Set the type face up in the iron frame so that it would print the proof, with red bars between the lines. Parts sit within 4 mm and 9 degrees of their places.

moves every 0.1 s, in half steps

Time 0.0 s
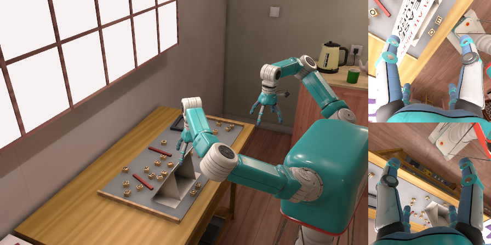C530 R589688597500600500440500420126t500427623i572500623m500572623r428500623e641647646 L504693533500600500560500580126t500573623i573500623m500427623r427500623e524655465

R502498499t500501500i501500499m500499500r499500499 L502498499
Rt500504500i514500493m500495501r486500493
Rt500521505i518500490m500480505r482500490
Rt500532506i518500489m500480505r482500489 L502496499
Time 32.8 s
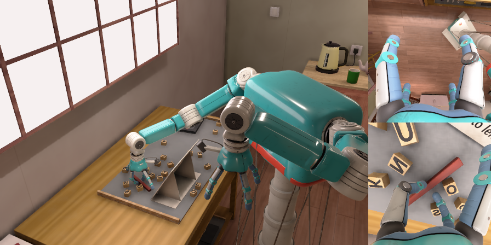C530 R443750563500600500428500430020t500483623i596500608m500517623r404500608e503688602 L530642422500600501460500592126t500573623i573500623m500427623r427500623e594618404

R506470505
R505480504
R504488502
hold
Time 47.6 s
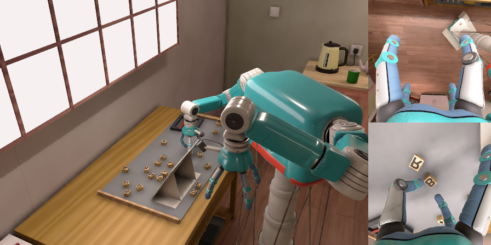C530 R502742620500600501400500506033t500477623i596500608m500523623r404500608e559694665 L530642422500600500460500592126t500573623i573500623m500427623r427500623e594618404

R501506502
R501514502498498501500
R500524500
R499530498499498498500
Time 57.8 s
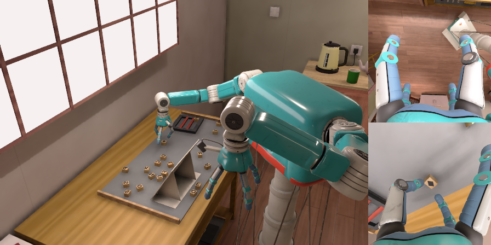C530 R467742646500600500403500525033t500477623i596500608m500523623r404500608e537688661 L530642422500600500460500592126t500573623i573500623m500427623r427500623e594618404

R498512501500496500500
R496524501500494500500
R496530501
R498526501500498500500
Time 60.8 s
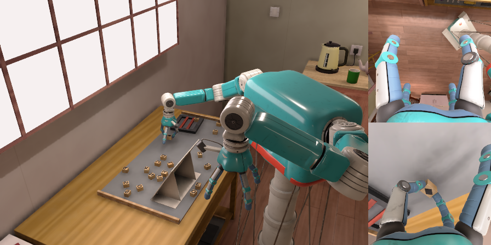C530 R475746655498600501403497524023t500481623i596500608m500517624r404500608e545687665 L530642422501600501460500592126t500573623i573500623m500427623r427500623e594618404

R589484584501506509500
R593482589504506509500
R590482585503508508500
R586484579502508506500
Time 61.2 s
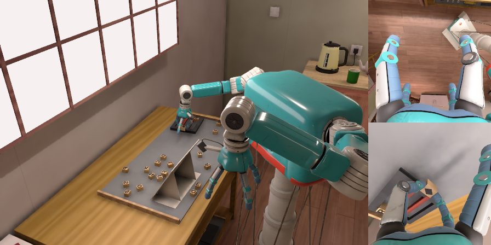C530 R495743674491600503405491529023t500481623i596500608m500517624r404500608e569681674 L530642422501600501460500592126t500573623i573500623m500427623r427500623e594618404

R576488571502506506500
R551490547502504503500
R527494525501504502500
hold
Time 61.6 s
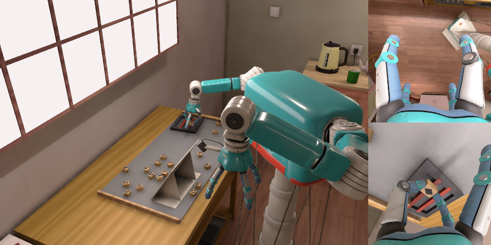C530 R504741682489599504406488532023t500481623i596500608m500517624r404500608e582677676 L530642422500600500460500592126t500573623i573500623m500427623r427500623e594618404

R501498502500500500500
hold
R501498502
hold
R500502500
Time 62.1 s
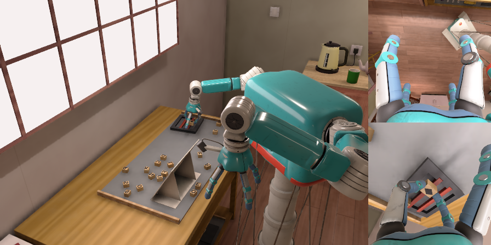C530 R504741683489599504406488532023t500481623i596500608m500517624r404500608e582677676 L530642422500600500460500592126t500573623i573500623m500427623r427500623e594618404

R499504498500498500500
R499506498
R500506500
R500512500
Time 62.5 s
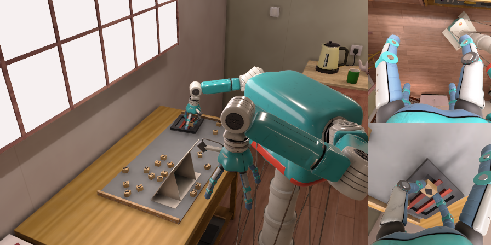C530 R504743683489599504406488531023t500481623i596500608m500517624r404500608e581678676 L530642422500600500460500592126t500573623i573500623m500427623r427500623e594618404

R500516500
R501514502
R503510500
hold
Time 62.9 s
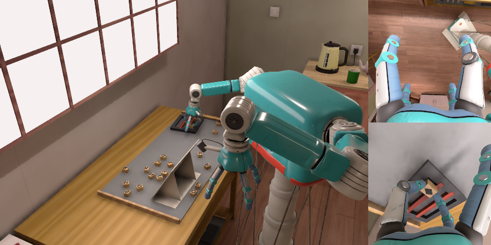C530 R504746683489599504406488531023t500481623i596500608m500517624r404500608e581680675 L530642422500600500460500592126t500573623i573500623m500427623r427500623e594618404

R503502498
R502502499498500497500
R500504500497500492500
R497506500496500488500
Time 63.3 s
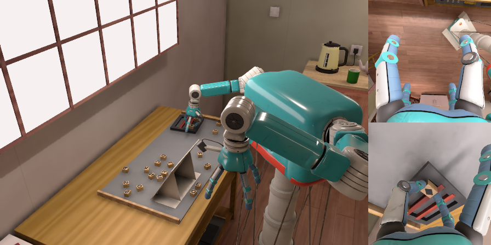C530 R504747682491600503406490531023t500482623i596500608m500518624r404500608e580680675 L530642422500600500460500592126t500573623i573500623m500427623r427500623e594618404

R494506499496500488500
R496504498497500490500
R497498500499500491500
R500498500498500494500
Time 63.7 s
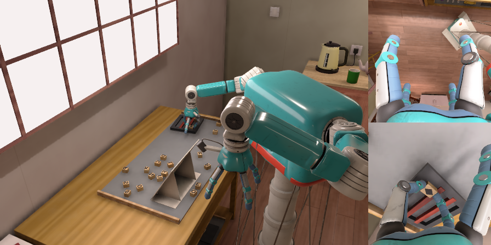C530 R503748682500600501405499531023t500482623i596500608m500517624r404500608e574680675 L530642422500600500460500592126t500573623i573500623m500427623r427500623e594618404

R500498500
hold
hold
Rt500494500m500507500
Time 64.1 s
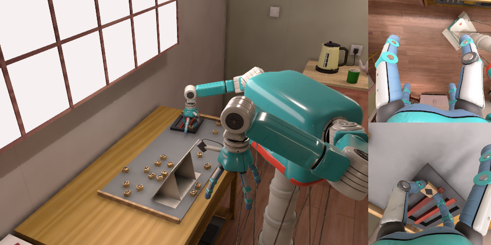C530 R503748682501600500405501531023t500482623i596500608m500517624r404500608e573680675 L530642422500600500460500592126t500573623i573500623m500427623r427500623e594618404

Rt500489499m500509499
Rt500487499
Rt500496500m500505500
Rt500503500m500500501
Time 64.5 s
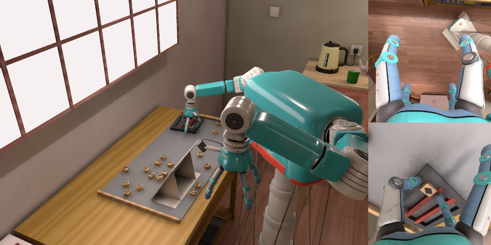C530 R503748682501600500405501531042t500470622i596500608m500525623r404500608e573680675 L530642422500600500460500592126t500573623i573500623m500427623r427500623e594618404

Rt500506500m500498500
Rt500504501
Rt500502501
Rm500499500
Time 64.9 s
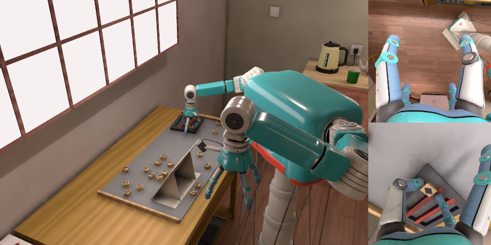C530 R503748682501600500405501531034t500476623i596500608m500524623r404500608e573680675 L530642422500600500460500592126t500573623i573500623m500427623r427500623e594618404

Rt500501500
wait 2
R501490502
R500478500
R502460499
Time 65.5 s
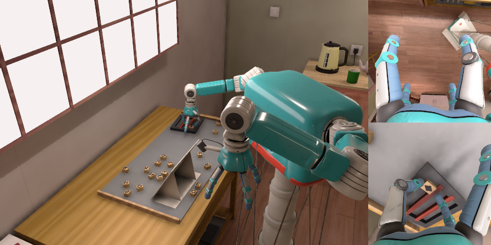C530 R503745682501600500405501531033t500477623i596500608m500523623r404500608e574679676 L530642422500600500460500592126t500573623i573500623m500427623r427500623e594618404

R503448493500504500500
R505458469500514500500
R510476441500528500500
R516494410500546500500
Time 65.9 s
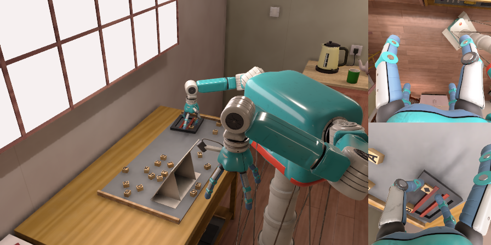C530 R505738673501600501411500546033t500477623i596500608m500523623r404500608e576677676 L530642422500600500460500592126t500573623i573500623m500427623r427500623e594618404

R522504383500560500500
R523508370500564500500
R522508369500566500500
R522506369500568500500
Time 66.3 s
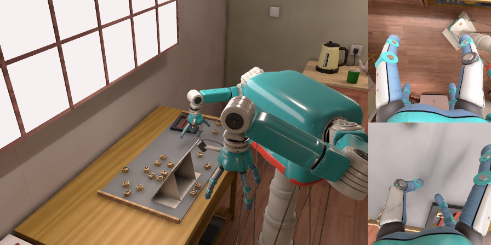C530 R509740644500600501443499582033t500477623i596500608m500523623r404500608e578688670 L530642422500600500460500592126t500573623i573500623m500427623r427500623e594618404

R520506370500566500500e480556462
R519506378498562501500e465528478
R519506393497556500500e457514489
R515502428499538498500e467508492
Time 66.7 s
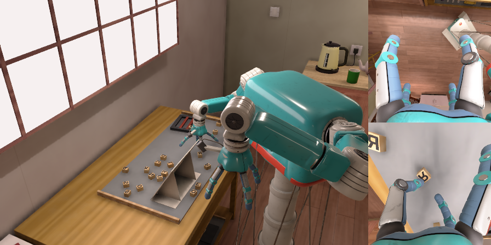C530 R514742619500600500482500598033t500477623i596500608m500523623r404500608e571697664 L530642422500600500460500592126t500573623i573500623m500427623r427500623e594618404

R508500463500520500500e481504494
R504500485498510501500e490500497
Re498500501
hold
